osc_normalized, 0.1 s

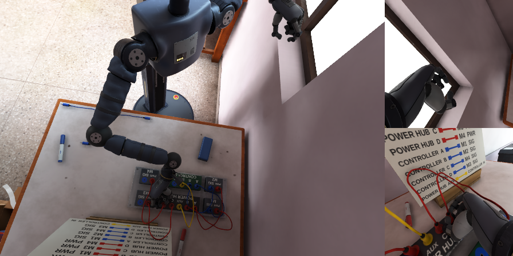R 570 -432 57, 69 -15 -71, -21 -98 0, 2, tips 19 34 107, 19 58 108, 7 45 62, -10 44 55, -22 42 50. L 385 212 538, 50 0 -87, -87 0 -50, 12, tips 17 -28 106, 17 -66 108, 6 -43 74, -10 -40 66, -21 -39 60. Base. Camera 552 -450 1044, -19 34 -92, 62 77 16

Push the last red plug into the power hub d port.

[-0.004, 0.004, -0.006, 0.000, 0.000, 0.000, 1.00, 0.000, 0.000, 0.000, 0.000, 0.000, 0.000, 0.000, 0.000, 0.000, 0.000, 0.000, 0.000, 0.000, 0.000, 0.000, 0.000, 0.000, 0.000, 0.000, 0.000, 0.000, 0.75, 0.000, 0.000, 0.000, 0.000, 0.000, 0.000, 0.000, 0.000, 0.000, 0.000, 0.000, 0.000, 0.000, 0.000, 0.000, 0.000, 0.000, 0.000]
